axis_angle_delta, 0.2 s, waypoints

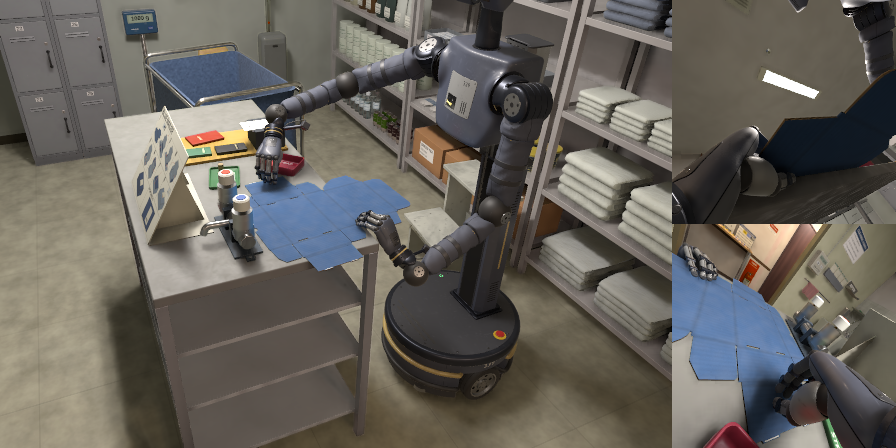R 644 -220 871, 14 23 -96, 49 83 27, 5, tips 15 37 124, 21 57 125, 4 57 126, -12 58 122, -28 60 110. L 470 84 853, 44 -89 -5, -3 5 -100, 0, tips 15 -38 126, 21 -53 126, 4 -54 126, -13 -53 122, -28 -55 109. Base. Camera 1153 1306 1748, -36 -75 -55, -91 42 2

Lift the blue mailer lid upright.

right position: 0.0 -0.1 -0.8; rotation: -0.41 0.86 0.29 0.3; gripper: 1.3; thumb: -0.2 -0.7 0.1; index: 0.0 0.0 0.1; middle: 0.0 0.0 0.0; ring: 0.0 0.0 0.0
left position: 0.3 -0.1 0.7; rotation: -0.08 1.00 0.00 4.3; thumb: 0.3 -2.8 -1.5; index: -0.1 1.6 -0.8; middle: 0.0 0.5 -0.4; ring: 0.0 0.4 -0.2; little: 0.0 0.5 0.0
